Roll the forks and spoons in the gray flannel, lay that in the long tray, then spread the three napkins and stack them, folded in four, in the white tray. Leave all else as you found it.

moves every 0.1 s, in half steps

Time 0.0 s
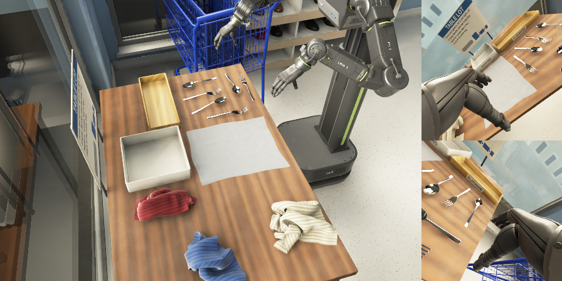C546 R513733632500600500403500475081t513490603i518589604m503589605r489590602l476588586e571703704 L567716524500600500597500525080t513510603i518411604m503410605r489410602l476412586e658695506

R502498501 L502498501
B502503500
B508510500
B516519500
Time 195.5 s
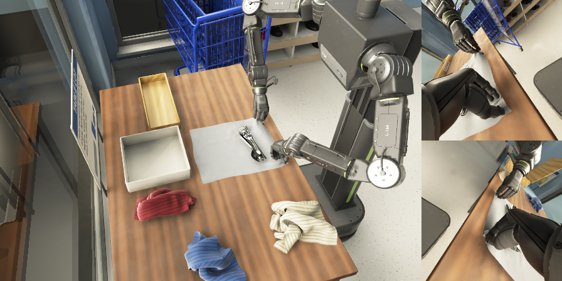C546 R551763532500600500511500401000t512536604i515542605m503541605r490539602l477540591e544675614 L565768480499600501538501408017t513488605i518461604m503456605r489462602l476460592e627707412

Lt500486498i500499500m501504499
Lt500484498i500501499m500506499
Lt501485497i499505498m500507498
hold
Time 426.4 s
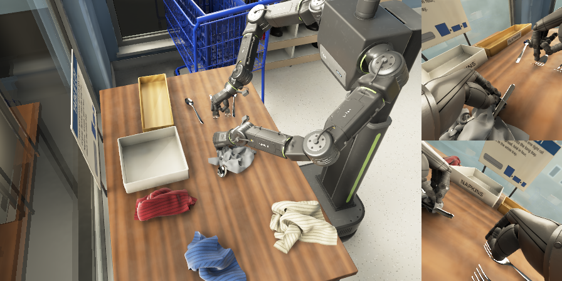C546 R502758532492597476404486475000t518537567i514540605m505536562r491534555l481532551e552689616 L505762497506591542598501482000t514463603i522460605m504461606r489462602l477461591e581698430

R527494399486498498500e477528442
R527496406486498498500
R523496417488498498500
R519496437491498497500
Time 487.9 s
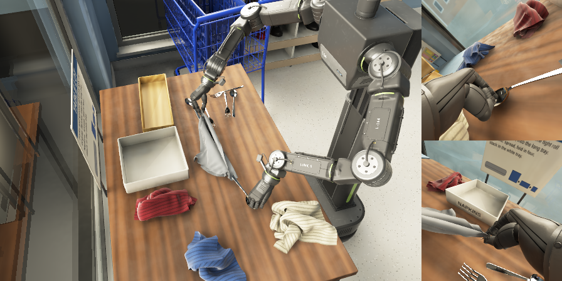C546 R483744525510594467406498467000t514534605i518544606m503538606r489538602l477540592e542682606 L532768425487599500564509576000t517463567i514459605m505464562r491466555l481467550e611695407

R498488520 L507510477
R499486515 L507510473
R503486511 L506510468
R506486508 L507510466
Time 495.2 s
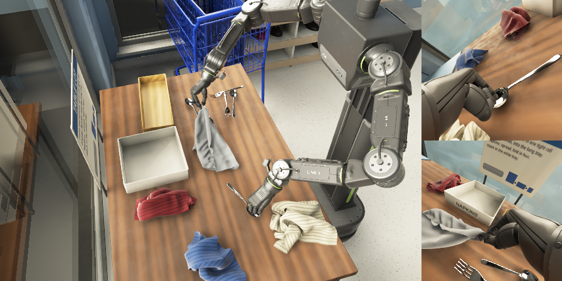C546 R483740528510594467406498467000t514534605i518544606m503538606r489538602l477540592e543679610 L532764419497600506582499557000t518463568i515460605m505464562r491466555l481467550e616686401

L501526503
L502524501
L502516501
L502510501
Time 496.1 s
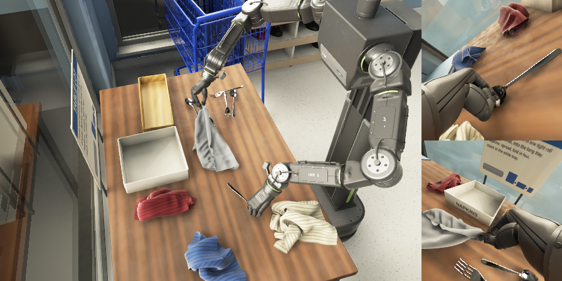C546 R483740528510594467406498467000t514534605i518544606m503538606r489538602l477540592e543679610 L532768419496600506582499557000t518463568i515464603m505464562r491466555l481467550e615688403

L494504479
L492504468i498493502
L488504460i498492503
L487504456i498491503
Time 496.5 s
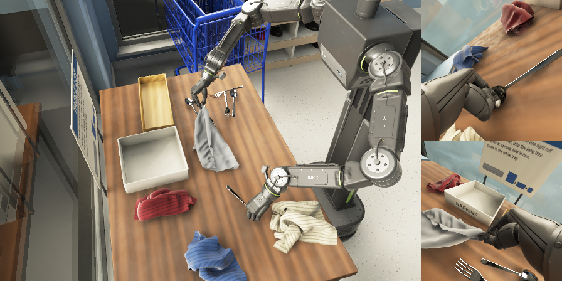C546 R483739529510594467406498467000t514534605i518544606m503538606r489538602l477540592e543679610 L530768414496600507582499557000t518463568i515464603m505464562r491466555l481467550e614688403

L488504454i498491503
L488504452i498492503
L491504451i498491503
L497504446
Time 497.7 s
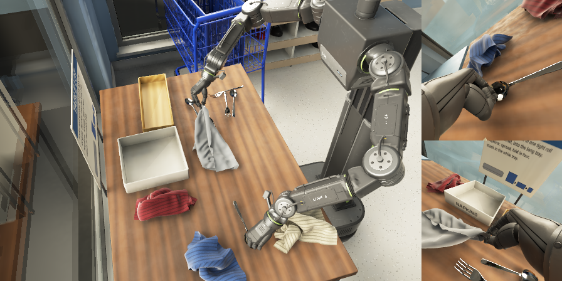C546 R483740528510594467406498467000t514534605i518544606m503538606r489538602l477540592e543679610 L529768388496600507582499557000t518463568i514459605m505464562r491466555l481467550e614684401

L505506478i498492502
Li498493502
hold
Li498494502
Li498493502
hold
L505502497
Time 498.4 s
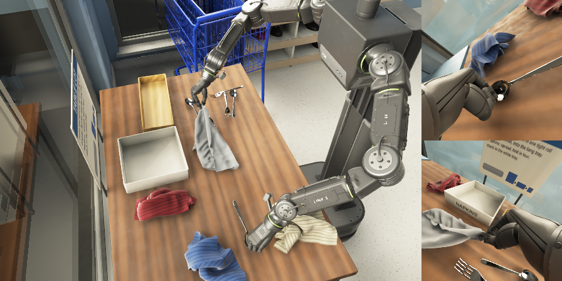C546 R483739528510594467406498467000t514534605i518544606m503538606r489538602l477540592e543679610 L529768386496600506582500557000t518463568i514459605m505464562r491466555l481467550e614684401

L505496497i498493502
L504486499
L501472503i498494501
L501458511500502500500i499495501
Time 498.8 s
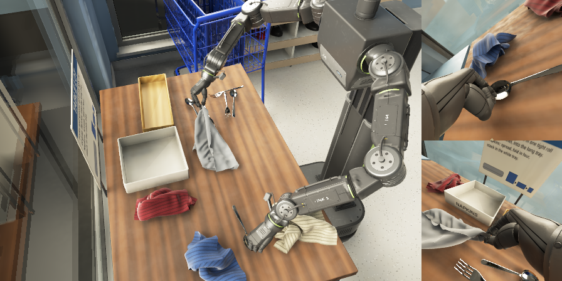C546 R483740528510594467406499467000t514534605i518544606m503538606r489538602l477540592e543679610 L530766386497600506582499557000t518463568i513453606m505464562r491466555l481467550e615683400

L499448523500504500500i501504499
L498446539500510500500i501506498
L492450563500516500500
L489456585500524500500i500502499
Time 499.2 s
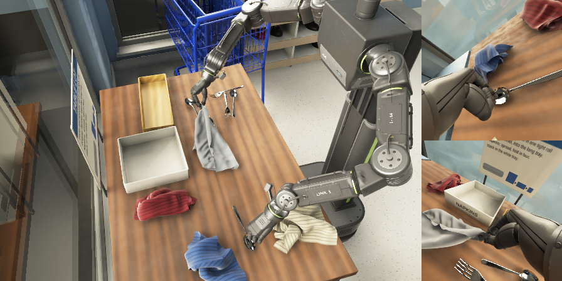C546 R483739528510594467406498467000t513534605i518544606m503538606r489538602l477540592e543679610 L529758391497600506585500553000t518463567i515461604m505464562r491466555l481467550e618679398

L486460607502530501500
L486464620502534501500e487490500
L486466626502536501500
L487466628502536501500i500499501
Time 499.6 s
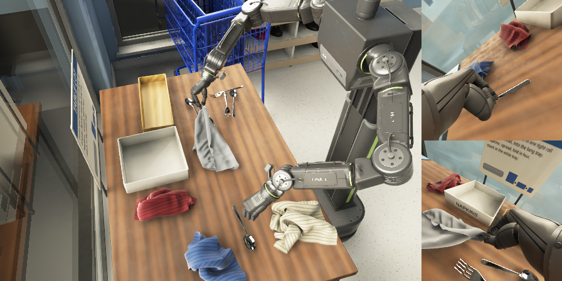C546 R483739528510594467406498467000t514534605i518544606m503538606r489538602l477540592e543679610 L527752410497600507593500537000t518463567i515461604m505464562r491466555l481467550e617677398

L485468630502538501500
L487468624502536501500
L487470611502532501500
L491476592502526501500
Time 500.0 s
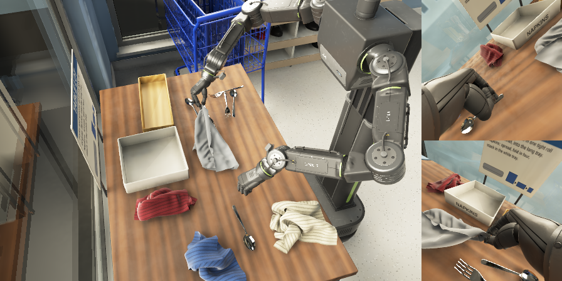C546 R483740528510594467406498467000t513534605i518544606m503538606r489538602l477540592e543679610 L524747430499600508598500518000t518463568i515460604m505464562r491466555l481467550e612678399

L495482568502520501500
L496488543502514501500
L499494521
hold
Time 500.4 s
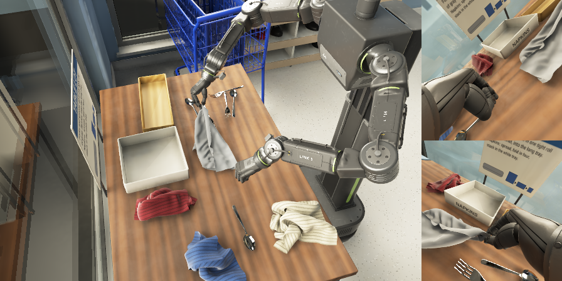C546 R483740528510594467406498467000t513534605i518544606m503538606r489538602l477540592e543679610 L523744439499600508600500508000t518463568i515460604m505464562r491466555l481467550e610679400

hold
hold
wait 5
L500498500t500500502i499497501m500500501
Lt499502515i499485504m499499510r500501504l500501501
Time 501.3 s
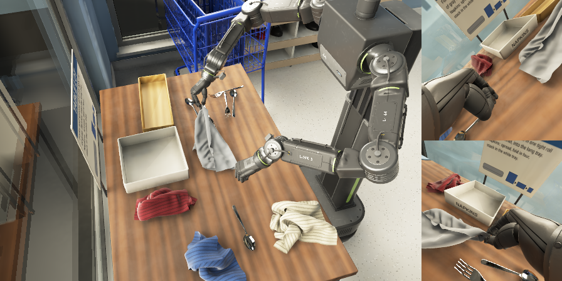C546 R483740528510594467406498467000t513534605i519544606m503538606r489538602l477540592e543679610 L523744439499600509600500508000t518463569i514458605m505464563r491466555l481467550e610679400

Lt497516532i500473504m498489528r500499522l501503512
Lt496536534i501459499m498463539r498476543l499491533
Lt496544521i503468498m499452531r497452541l496463539
Lt498530506i503481497m500458514r497451524l494445523
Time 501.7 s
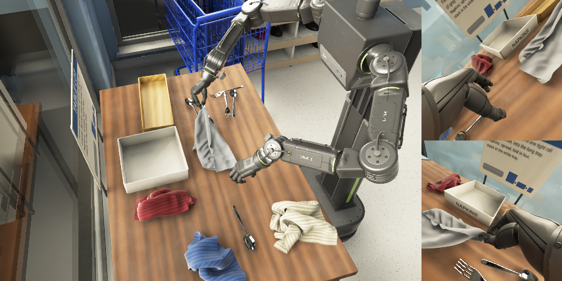C546 R483740528510594467406498467000t513534605i519544606m503538606r489538602l477540592e543679610 L523744439499600509600500508053t513493605i515422607m503433603r489446598l480459583e609679400

Lt499516498i503489497m501482502r500465504l496458505
Lt500507498m500491499l500480495
Lr501493499l500492496
Lm500497500
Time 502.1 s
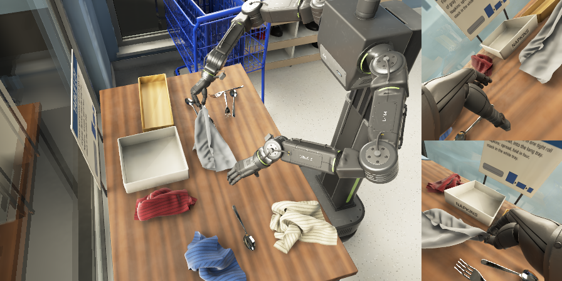C546 R483740528510594467406498467000t513534605i519544606m503538606r489538602l477540592e543679610 L523744439499600509600500508080t513510603i518413605m503411605r489411602l477415587e609679400

Ll499496498
Ll500498499
Lt500498501i500502500m500502500r500502500l500501500
L498502508t500492501i500507500m500508500r500507500l501505503
L488506517t500488501i500511500m500512500r500511500l501508504e476504509
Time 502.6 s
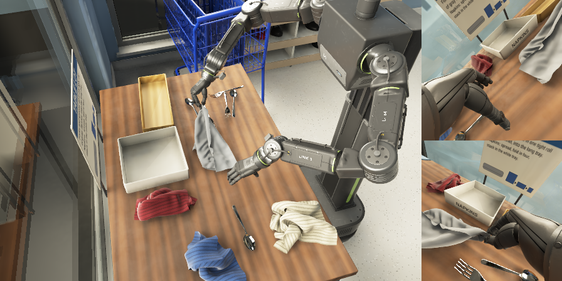C546 R483740528510594467406498467000t513534605i519544606m503538606r489538602l477540592e543679610 L523745440499600509600500508077t513507604i518419606m504415605r489415603l477415587e609679401

L472516535500498500500t500488501m500512500r500511499
L457522549i500509500m500512500r500511500l500507503
L447528565497498501500t500496499i500511500m500512500r500511500l500508502
L441530569497498501500t500497498i500511500m500512500r500512500l500510502
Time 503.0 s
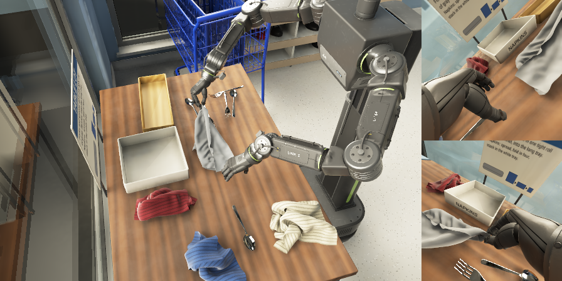C546 R483740528510594467406498467000t513534605i519544606m503538606r489538602l477540592e543679610 L515749448499600508600500509052t513496605i518432606m504431605r489430602l477426591e601682405

L440532573497496501500t500492500i500504500m500505500r500505500
L438532572497496501500t500489500i500504500m500505500r500505500l500505500
L442532567t500497500m500501500r500503500l500505500e433530564
L448532561497498503500t501490499i500509499m500505499l500504500e441526563
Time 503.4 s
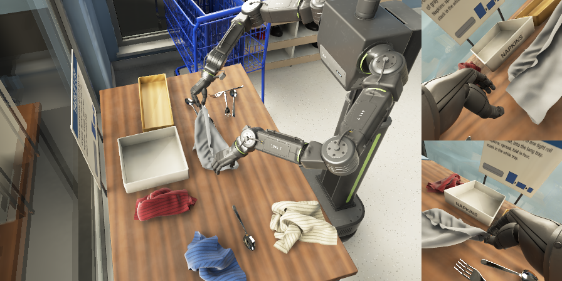C546 R483740528510594467406498467000t513534605i519544606m503538606r489538602l477540592e543679610 L505754459499600507599500511038t513488605i518437606m504436605r489436602l477433592e590689415

L464534547t500498500i500501500m500501500e457524553
L477536532t500493499i500502499m500502499e472524541
L489538520t499500500i500496500m500499500e484522530
L496538511
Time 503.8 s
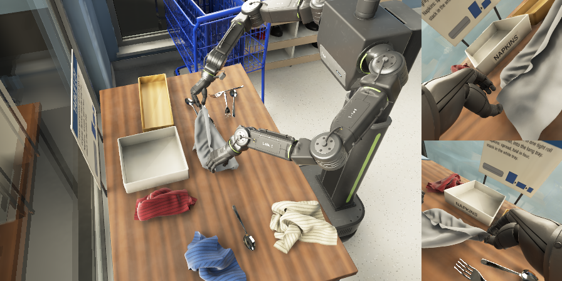C546 R483740528510594467406498467000t513534605i519544606m503538606r489538602l477540592e543679610 L501760464498600506599501511030t513482604i518440605m504439605r490437602l477435592e584692422

L499536508
L501536504t500501500
L503530505
L503522505
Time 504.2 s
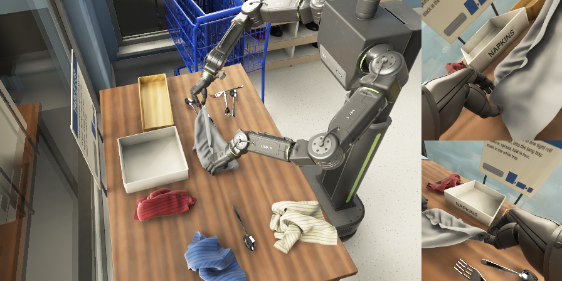C546 R483740528510594467406498467000t513534605i519544606m503538606r489538602l477540592e543679610 L500767466498600507599501511034t512484604i518437605m504438605r490437602l477435592e583695425

hold
L502504501
hold
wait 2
Lt500496500i500504500m500504500r500505500l500504500
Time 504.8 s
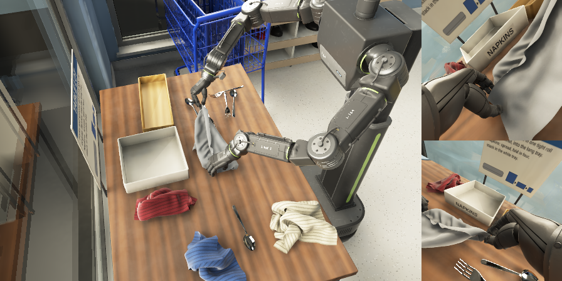C546 R483740528510594467406498467000t513534605i519544606m503538606r489538602l477540592e543679610 L500768466498600506599501511034t512484604i518437605m504438605r490437602l477435592e583696426

Lt500495500
L502498501i500505500m500504500r500505500l500504500
Lt500496500i500504500m500504500r500505500l500504500
Lt500496500i500504500m500504500r500505500l500505500
